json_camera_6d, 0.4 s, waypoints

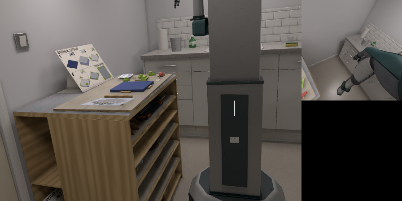R 182 -670 1882, -15 97 19, -7 -20 98, 71, tips 15 -12 123, 15 105 124, 6 43 74. Base. Camera 1227, -9 -96 -28
{"arm": {"position": [0.182, -0.670, 1.882], "rotation": [-0.987, -0.131, -0.093, -0.065, -0.199, 0.978], "gripper": 0.071, "thumb": [0.015, -0.012, 0.123], "index": [0.015, 0.105, 0.124], "middle": [0.006, 0.043, 0.074]}, "base": [0.000, 0.000, 0.000]}

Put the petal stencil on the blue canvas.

{"arm": {"position": [0.182, -0.670, 1.884], "rotation": [-0.987, -0.130, -0.092, -0.065, -0.198, 0.978], "gripper": 0.071, "thumb": [0.015, -0.012, 0.123], "index": [0.015, 0.105, 0.124], "middle": [0.006, 0.043, 0.074]}, "base": [0.000, 0.000, 0.076]}
